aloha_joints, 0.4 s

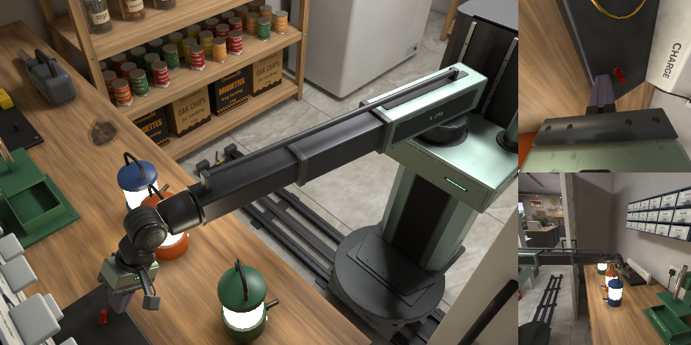R joints 11 201 201 7 -58 -103, 938 -145 954, 54 1 -84, 84 1 54, 0. Torso joints 638. Camera 1003 357 1751, -46 -52 -72, -75 67 -1
[0.183, 0.201, 0.201, 0.124, -1.013, -1.801, 0.00, 0.638]

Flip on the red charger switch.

[0.174, 0.212, 0.212, 0.117, -1.014, -1.789, 0.00, 0.638]
